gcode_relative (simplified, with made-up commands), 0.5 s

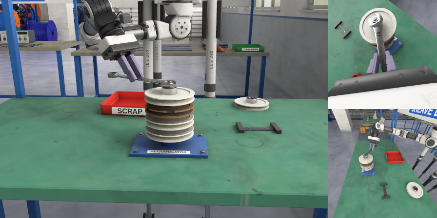R 820 -56 183, 27 52 -81, 88 -47 -1, 19. Base. Camera 1656 139 358, -94 -13 -30, -14 99 -1

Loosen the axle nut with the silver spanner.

G91 G1 X39.0 Y-9.8 Z-2.0 A-0.5 B0.4 C21.3 S0.0
